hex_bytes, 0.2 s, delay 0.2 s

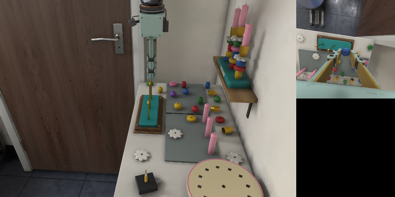R 13 434 880, 0 100 0, 8 0 100, 38. Base. Camera 599, 0 54 84, 100 1 0

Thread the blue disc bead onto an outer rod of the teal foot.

80080C89A800800800D2F800800800
